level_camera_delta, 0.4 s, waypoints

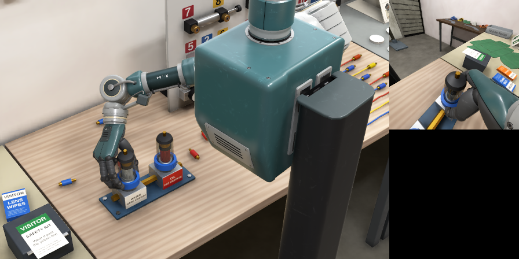R -165 1058 1111, 38 89 -26, -56 0 -83, 51, tips 13 12 124, 24 79 126, 6 78 125, -10 43 56, -22 42 51. Base. Camera 1136, 0 63 78, 100 -1 0

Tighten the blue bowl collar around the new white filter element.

R501500501500519500485t504523496i499488498m500486497r500500500l500500500 B500500500
